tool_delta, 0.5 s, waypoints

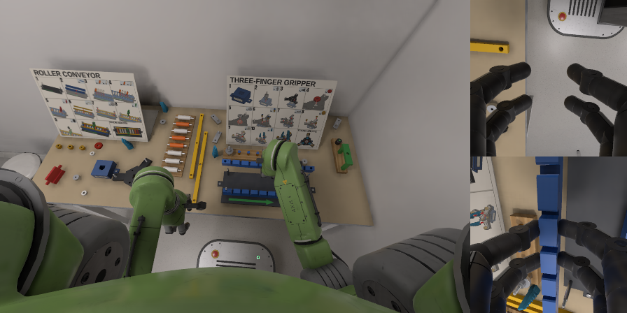R 123 686 332, 2 93 36, -7 36 -93, 10, tips 18 -12 146, 18 15 146, -18 14 147, -18 -12 145. L -165 644 134, 0 100 0, -2 0 -100, 33, tips 18 25 146, 18 -25 147, -18 -25 147, -18 25 147. Base. Camera 806, 0 88 47, 100 0 0

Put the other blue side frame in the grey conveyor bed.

R509509503499501500490t500519491i500471485m500470484r500526487 L500500500500500500499t500500499i500500499m500500499r500500499 B500500500
